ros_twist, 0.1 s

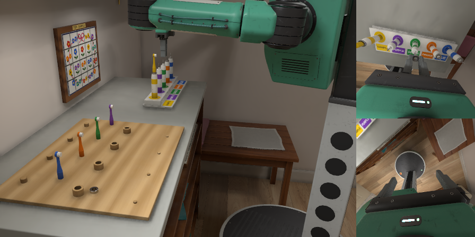R 302 -159 336, 0 0 -100, 0 -100 0, 110. L 617 34 178, 0 0 -100, 38 -93 0, 17. Base. Camera -154 1152 426, 49 -79 -38, -85 -53 2

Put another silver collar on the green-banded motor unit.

right_twist: {linear: {x: 0.000, y: 0.000, z: 0.000}, angular: {x: 0.00, y: 0.00, z: 0.00}}
right_gripper: {position: 0.110}
left_twist: {linear: {x: 0.000, y: 0.000, z: 0.000}, angular: {x: 0.00, y: 0.00, z: 0.00}}
left_gripper: {position: 0.000}
cmd_vel: {linear: {x: 0.000, y: 0.000}, angular: {z: 0.00}}
